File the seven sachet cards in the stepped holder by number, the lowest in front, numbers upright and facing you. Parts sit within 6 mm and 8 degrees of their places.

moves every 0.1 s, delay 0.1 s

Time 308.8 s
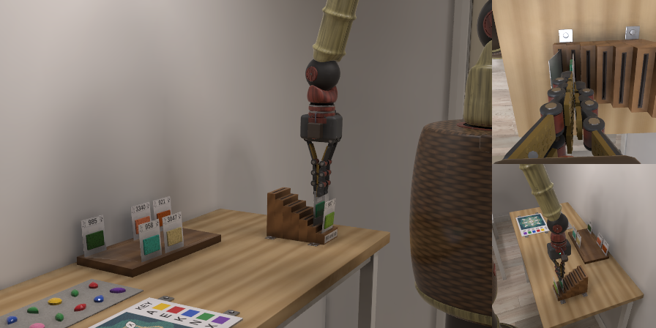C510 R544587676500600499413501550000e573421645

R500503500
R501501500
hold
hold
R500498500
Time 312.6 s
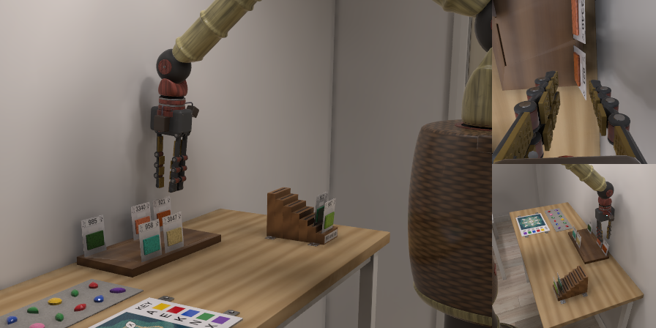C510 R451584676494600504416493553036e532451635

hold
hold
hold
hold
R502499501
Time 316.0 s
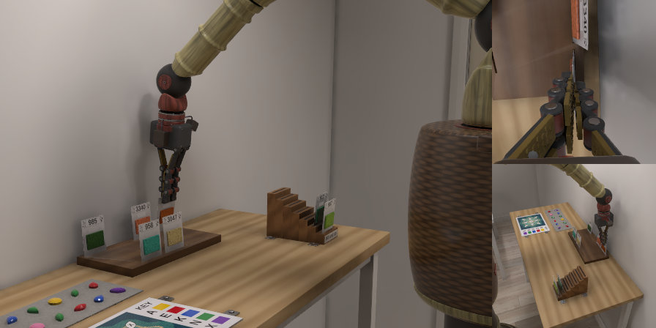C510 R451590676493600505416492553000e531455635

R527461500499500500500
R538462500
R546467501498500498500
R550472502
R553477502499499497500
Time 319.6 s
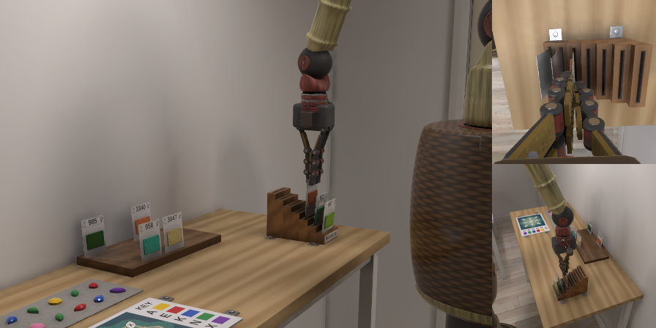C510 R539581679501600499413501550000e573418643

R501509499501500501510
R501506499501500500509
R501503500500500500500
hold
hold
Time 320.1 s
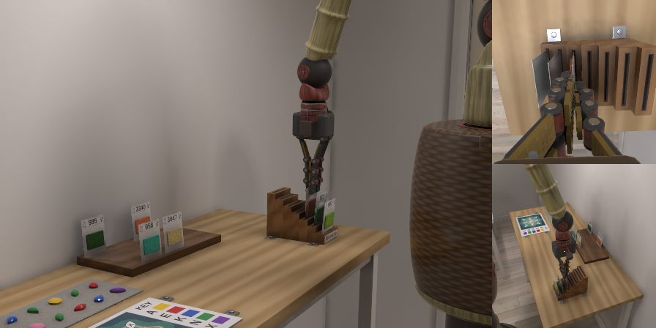C510 R539585679501600500413501550001e571421645

hold
hold
hold
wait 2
R501488499
R500476498500500500521
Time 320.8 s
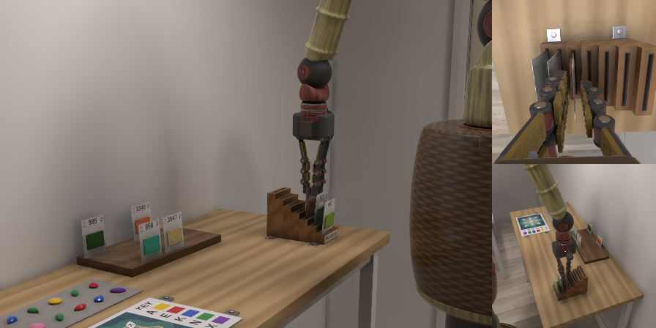C510 R539585679501600499413501550015e571422645

R495467496
R490466490500500500500
R477469483
R466474476500501501500
R458483470
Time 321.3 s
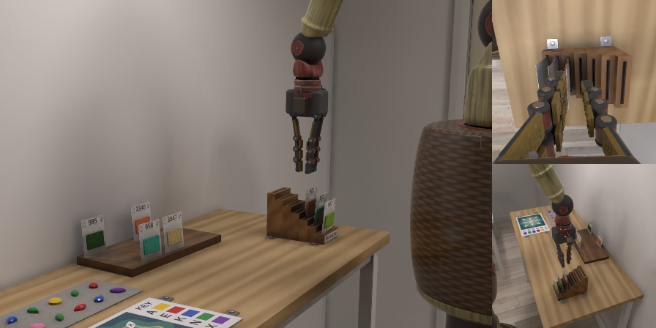C510 R532570674500600500413500550021e574412637

R455489468500501501500
R453495467
R452498467
R453502467500501501500
R454504467
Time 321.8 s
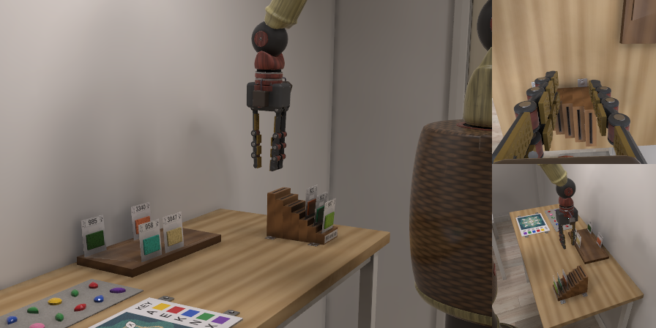C510 R508567658500600501414499551036e564412626

R454506468
R453507468
R453509468500500502500
R454510468500501502500
R455511468
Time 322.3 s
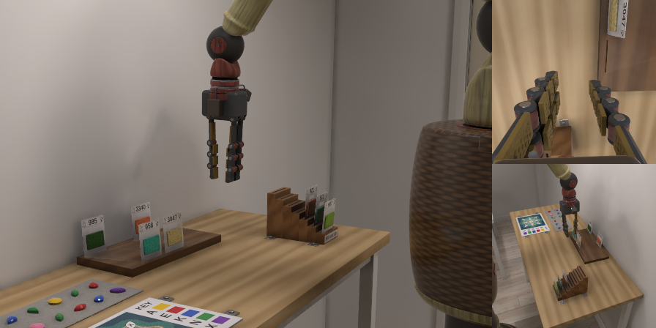C510 R483571642499600502414498552036e550420617

R454512468
R455514468500500502500
R455515469
R459515471500501502500
R463515475
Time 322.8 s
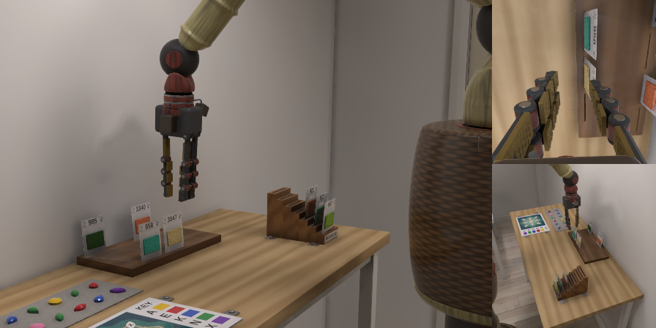C510 R459579625498600503415497553036e535432609

R473513481
R482511488
R493506495
R499501499
hold
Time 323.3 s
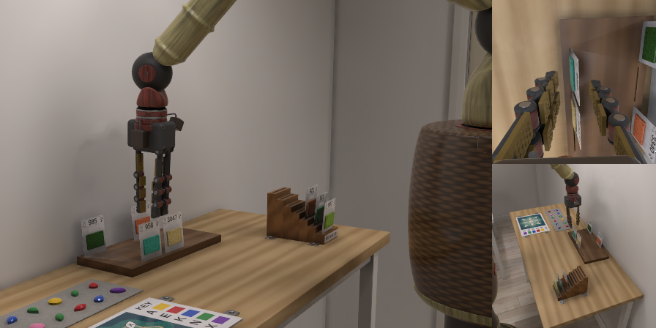C510 R448585618498600503415497553036e528443604

hold
hold
hold
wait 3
R503504501
R503510501499500500500
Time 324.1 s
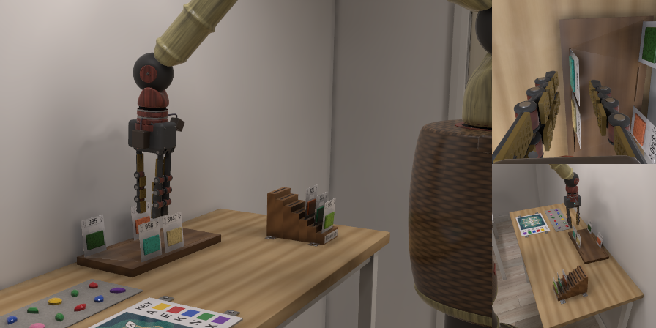C510 R448585618497600502415496553036e528443604

R504516501
R502516500500500501464
R503513499
R504508498
Re492506502
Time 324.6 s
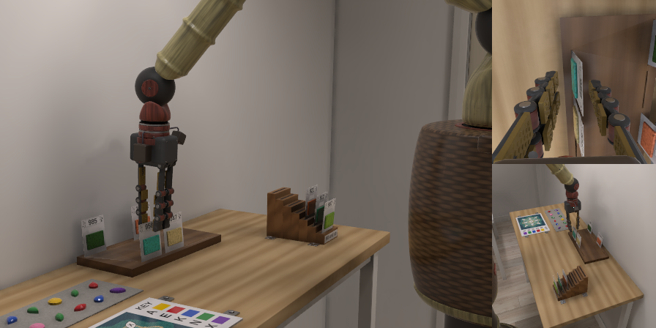C510 R449593618497600502415497553036e526447605

R503499500
hold
hold
hold
hold
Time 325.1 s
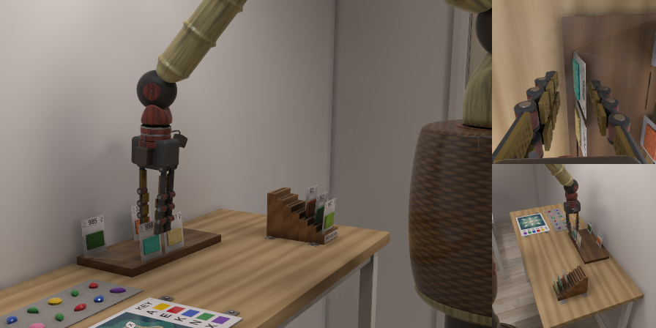C510 R450594618497600502415496553035e525447605

hold
hold
hold
hold
hold
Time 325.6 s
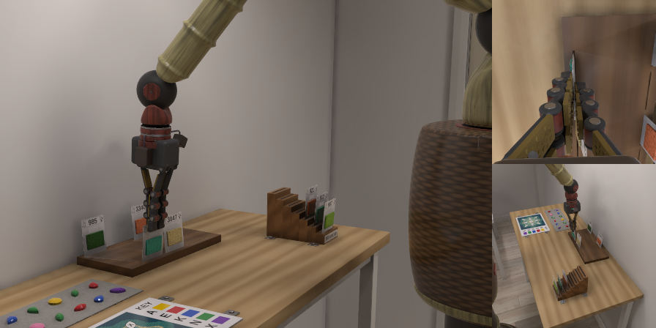C510 R450594618497600502415496553000e525447605

hold
hold
hold
R502497500
hold
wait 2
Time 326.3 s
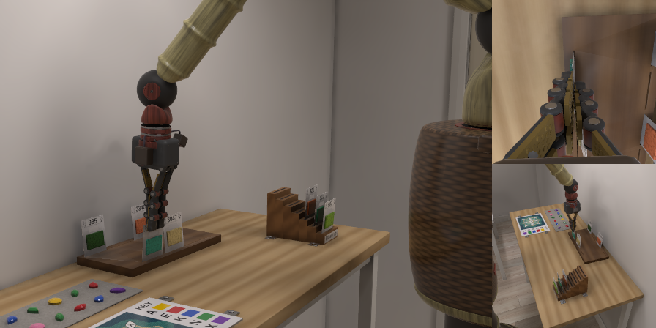C510 R450593618497600502415496553000e525447605

R502489500
R502479500
R502465499
R504457499
R503449499
R504445500
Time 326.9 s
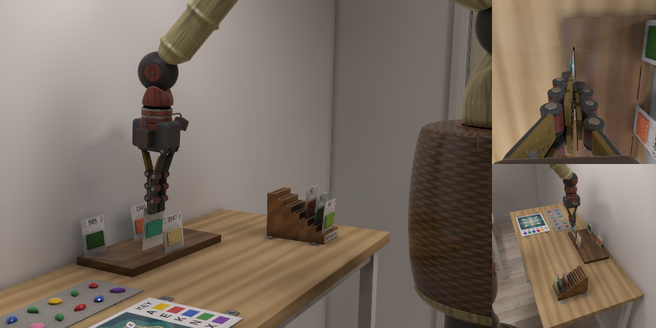C510 R450582618496600502415496553000e529439604

R508446500
R515451500
R526459503
R534466507499500499500
R542474514
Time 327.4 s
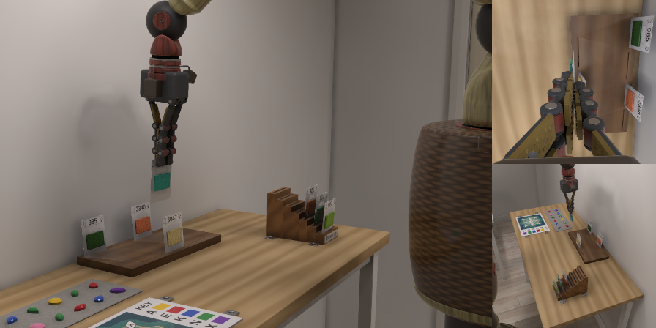C510 R456557618496600502415496553000e541421602

R546481521
R548488528500499498500
R547493531
R545497534
R544501535500500499500
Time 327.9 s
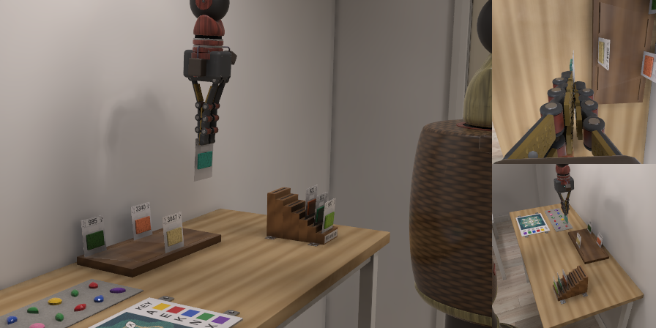C510 R478549628497600501415497552000e556408607

R543503536500499499500
R542505537500499498500
R542506539
R540508540
R540509540500499499500
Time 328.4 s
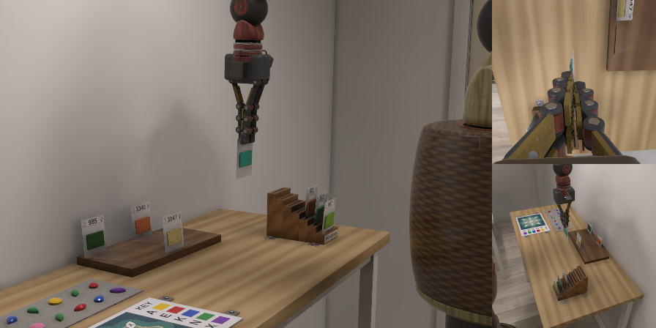C510 R500551647499600500414499551000e566404616

R540511539
R539513539
R538514538
R537517538501499499500
R536521536
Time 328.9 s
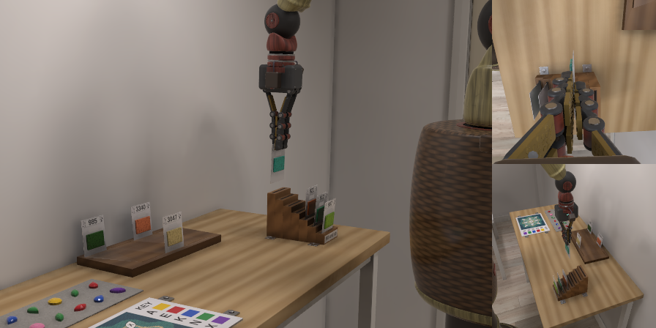C510 R519557667499600499414500551000e573406627

R532525531
R526527525
R518526516
R510522507
R503513502
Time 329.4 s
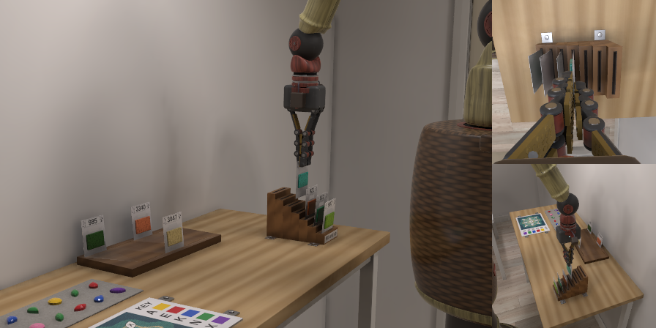C510 R534570681500600499413500550000e574413639

hold
R500499499500500500500
R501498499
hold
hold
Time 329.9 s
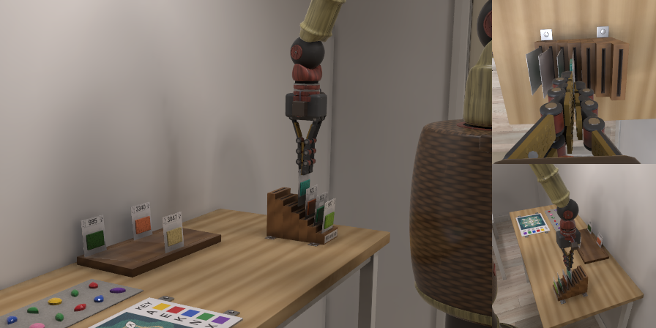C510 R535574682500600499413501550000e573415641

hold
R500499499
R500499499
hold
hold
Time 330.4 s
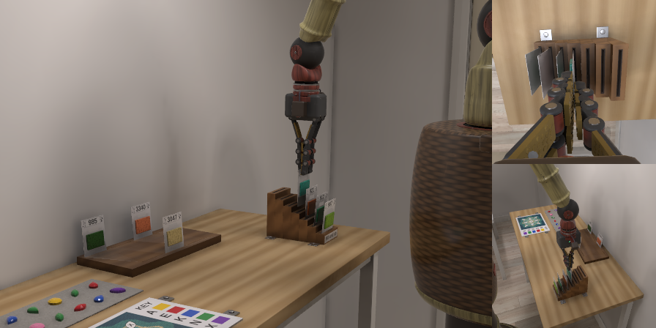C510 R534574682500600499413501550000e573415641

R501502500
R500506500500499500500
R500510500
R501510500
R502511499
R502510499501500500510
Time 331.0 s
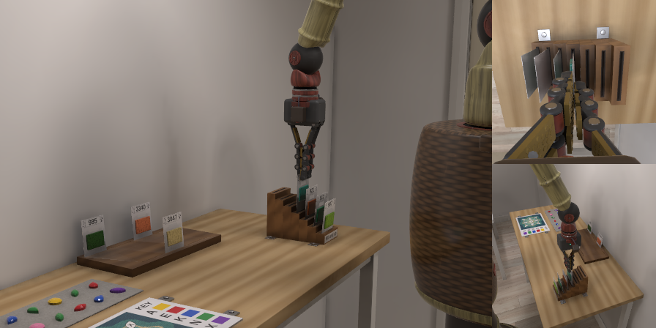C510 R534578682501600499413501549000e571418643

R501507499501500500509
R500503500
R501500500
hold
R501499499
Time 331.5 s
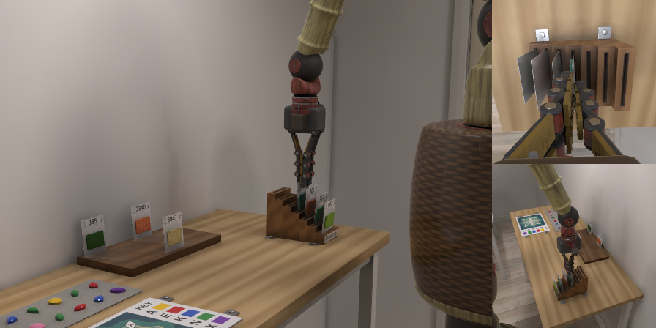C510 R534582682501600500413501549004e570420644

hold
hold
hold
R501488500
R500478499500500500527
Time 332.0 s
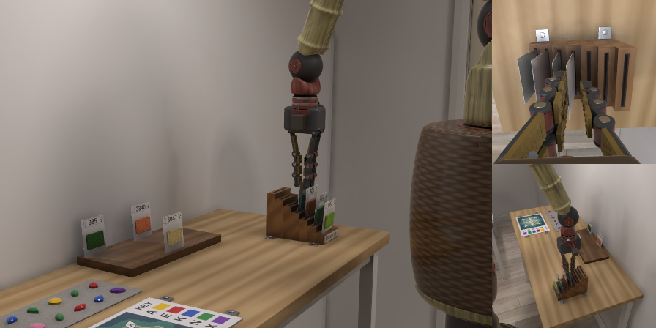C510 R534582682501600500413501549015e570421644

R495472497500500501500
R488475492500501501500
R476478486
R463482481
R455487477500500501500
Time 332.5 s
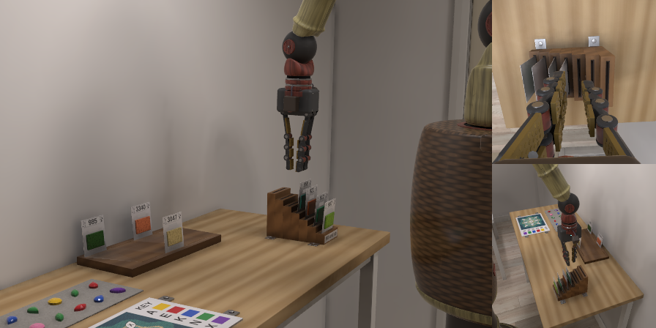C510 R527570678500600500413500550022e572414638

R452492475
R452496475500501502500
R451498475
R452500475500501502500
R451501475
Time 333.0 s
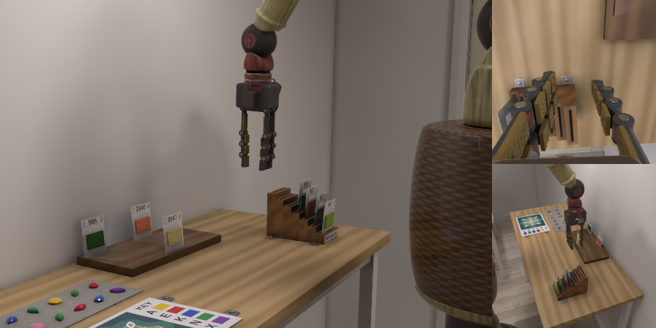C510 R501568666499600501414498551042e561416630

R452502475500500502500
R451503476501500502500
R452505476
R452505476500501502500
R452505476
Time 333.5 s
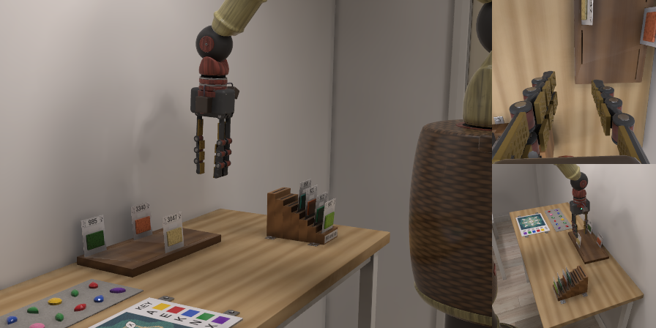C510 R476570653498600503414497551042e547424622

R452506476500501502500
R452507476
R453508476500501502500
R452508476500501503500
R453509476
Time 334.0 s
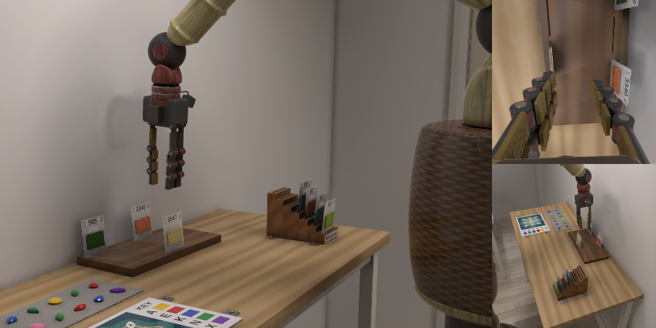C510 R450575641496600503415495553042e533436616

R453509476501500502500
R454510477501500502500
R457511478
R463511481500501502500
R472509486
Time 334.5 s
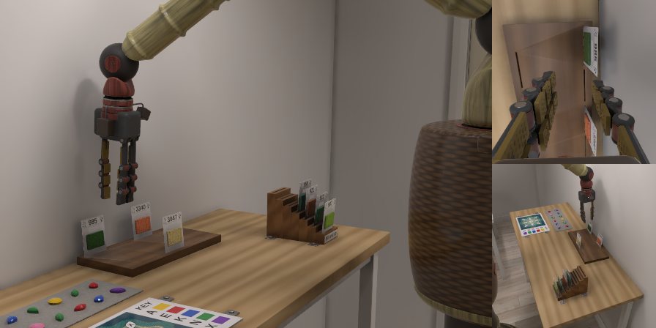C510 R426581629495600504416494553042e521455609

R482507492500500502500
R493503497
R499500499
hold
hold
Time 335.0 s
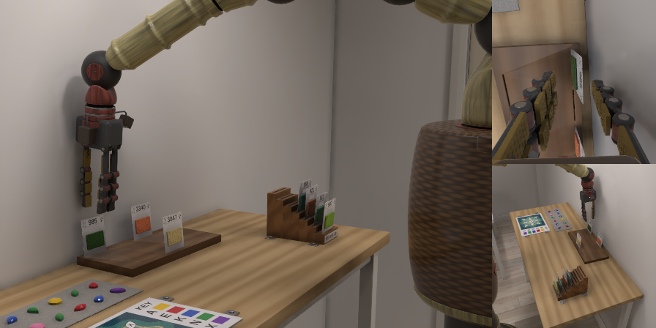C510 R419584625493600504416492553042e517465607

R502498500
hold
hold
R503497501
hold
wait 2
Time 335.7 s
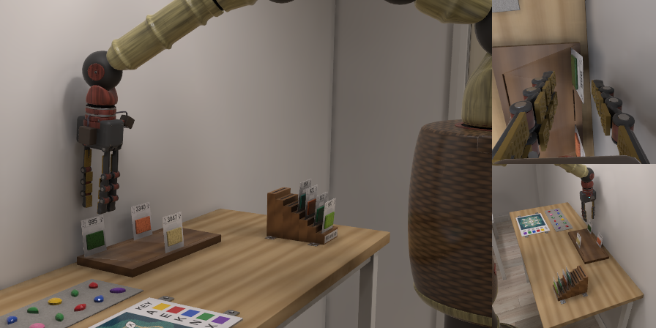C510 R419584625493600504416492553042e517465607

R502504499
R503511499
R503518499
R502518500500500500460
R502514500500500500460
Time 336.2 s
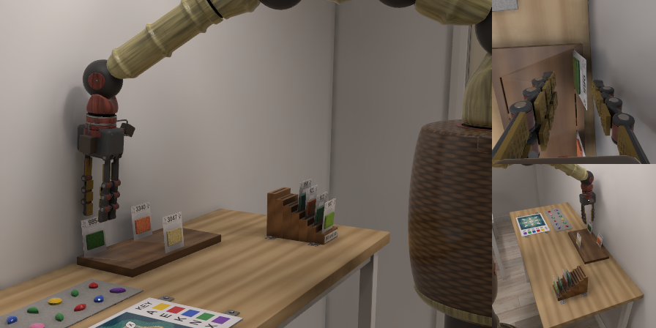C510 R419590625494600504416492553042e516468607

R501508501500500500460
R502502500
R502499500
R503498500500500501462
hold
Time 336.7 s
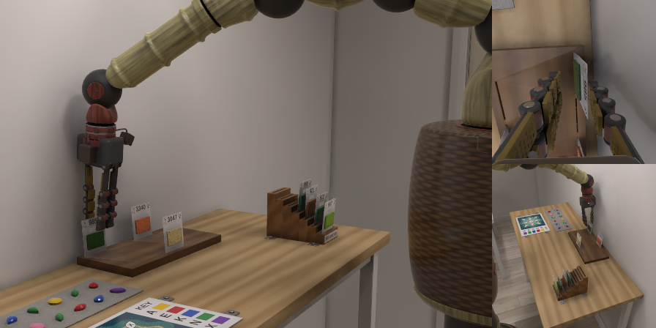C510 R419594625494600504416493553026e515472607

R502498500
hold
hold
hold
R503489500
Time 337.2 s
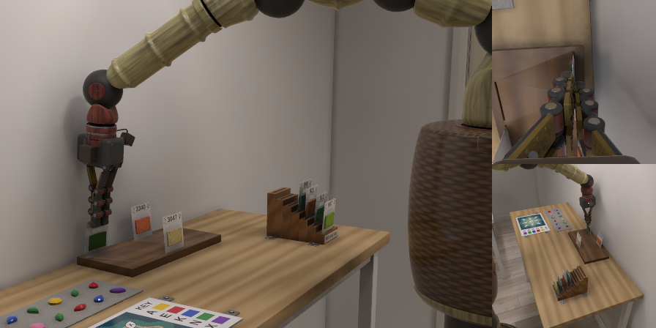C510 R419594625493600504416492553000e516472607

R504480500
R508471502
R514469504
R523467510500500499500
R531466516
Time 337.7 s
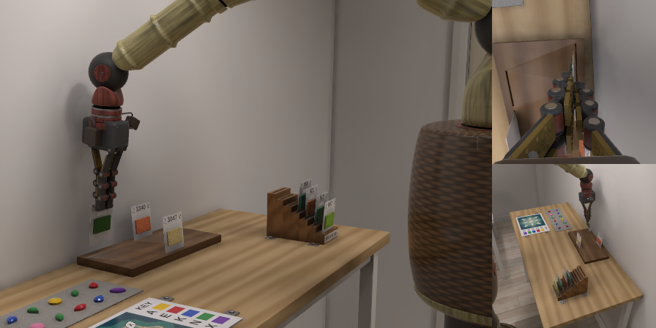C510 R422583626493600504416492553000e518462607

R539467521499499499500
R543469523499499498500
R545473524
R545476525
R546478525500499498500
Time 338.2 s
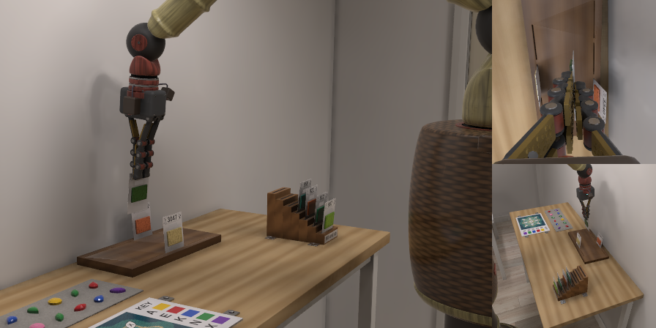C510 R442568637494600503415493553000e530439612

R547480525
R548482526499499498500
R548483527
R548485527499500498500
R549487526500500497500
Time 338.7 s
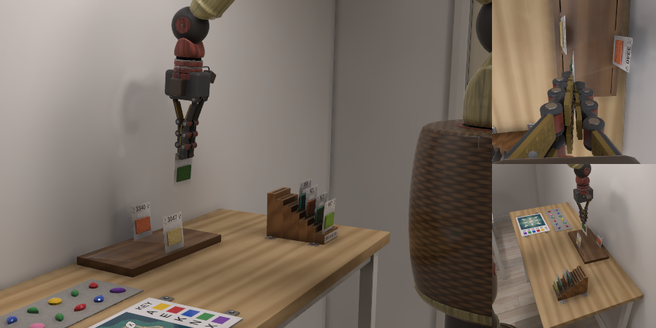C510 R466559650495600502414495552000e544423618

R549489526500499498500
R549490527500499498500
R549491527
R550493527499499498500
R550495527
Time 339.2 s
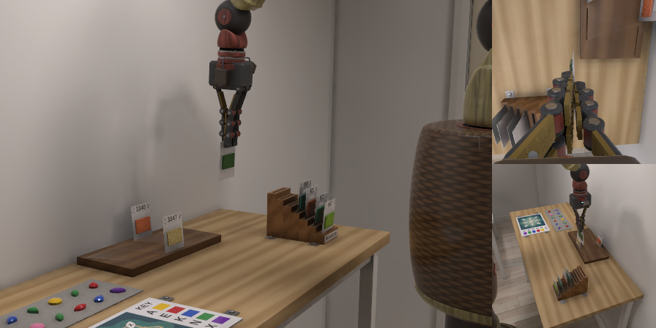C510 R490555663497600501414497551000e558413624

R549497528500500498500
R549501527500500498500
R549505526500499498500
R548510525500499498500
R544515524
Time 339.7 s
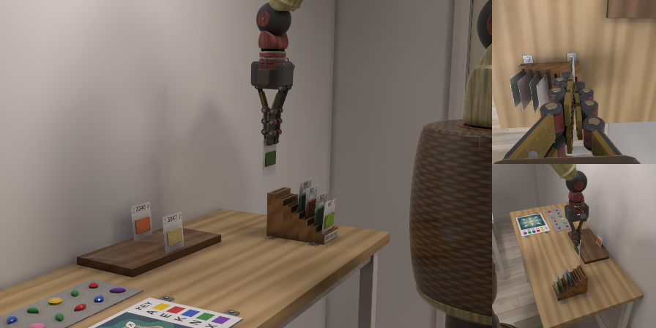C510 R515556677499600500413499549000e570408630

R536522519
R525526514
R515526507
R507522503
R502512500
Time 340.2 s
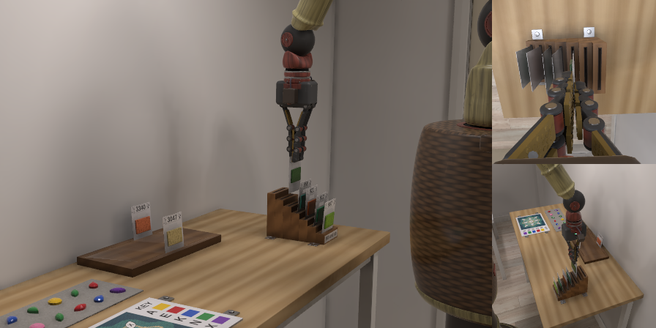C510 R529568685500600500413501549000e573413639

hold
R501498499
hold
hold
hold
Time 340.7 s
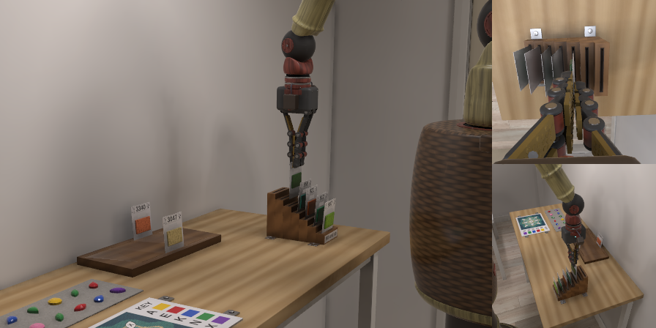C510 R529570685500600500413500549000e572415640

R500499500
R500499500
hold
hold
R501503498
R501508498499500500500
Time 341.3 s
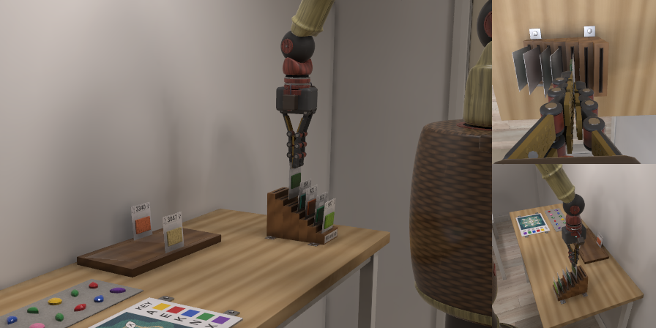C510 R529570685500600500413500549000e572415640

R501511498
R501511499
R502511499
R502510499500500501510
R501506499500500501509
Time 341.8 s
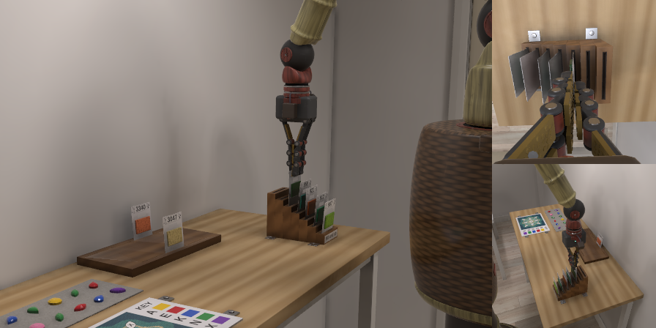C510 R529576684501600499413501549000e570419643

R501503499
hold
R501500500
R501499500
hold
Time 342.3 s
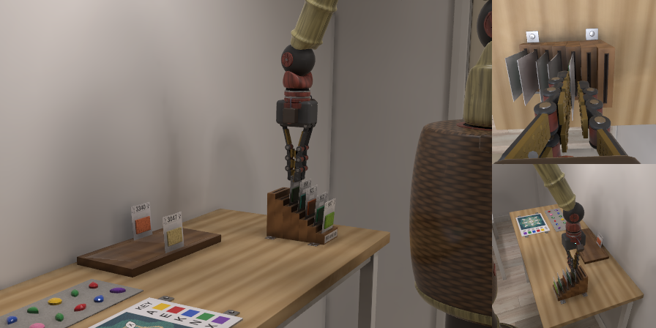C510 R529579684500600499413500549013e569420643

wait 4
R501498499
hold
hold
hold
R501488499
R500477498500500500521
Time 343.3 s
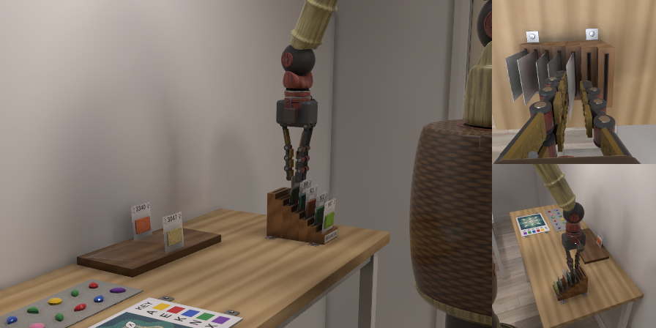C510 R529578684500600499413500549015e570420643

R495470495501500500500
R489472490
R477476482500501500500
R466482475500501501500
R457490469
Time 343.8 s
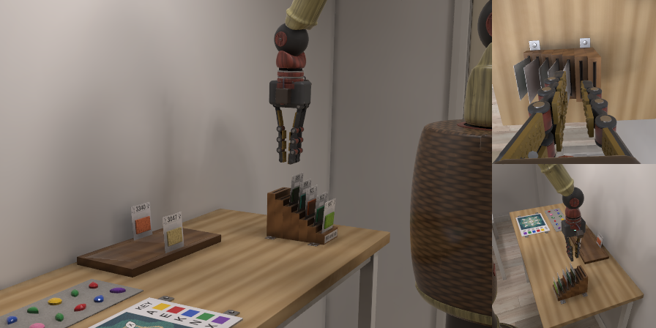C510 R522566679500600500413500550020e571413637

R454496467500501501500
R454502466
R454505466500501501500
R455508466
R455510467500501502500
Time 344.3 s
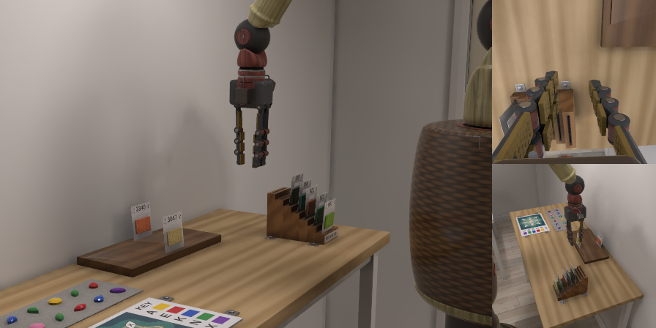C510 R498566662500600501414499551036e560415627

R456512468
R456514468
R456517468500500501500
R457518469501501502500
R460520470
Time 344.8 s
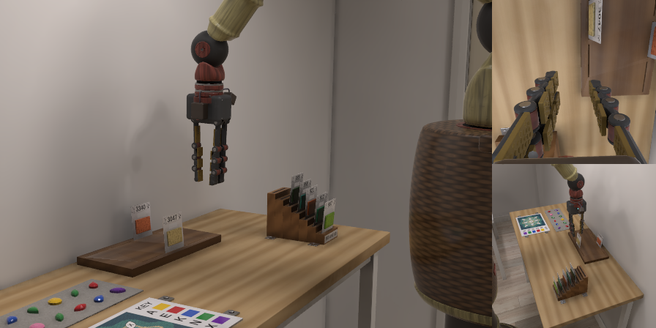C510 R474574646499600502415498552036e545425619

R464521473
R474521481
R484518489
R494511495
hold
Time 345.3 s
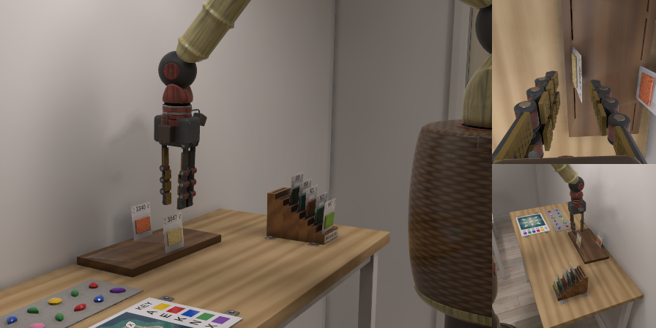C510 R460585635498600503415497553036e533438614

hold
hold
hold
hold
R501499501
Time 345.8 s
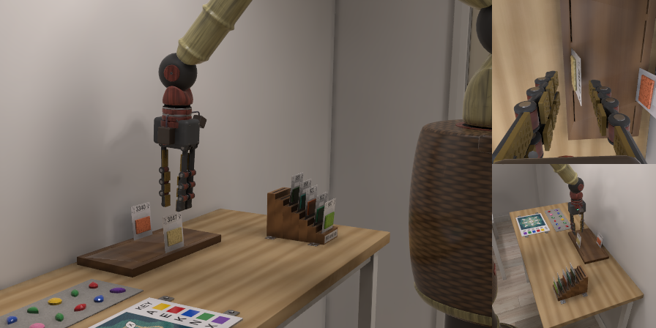C510 R460585635497600502415497553036e533439613

hold
R502498501
hold
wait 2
R501504500500501500500
R501511501499501501500
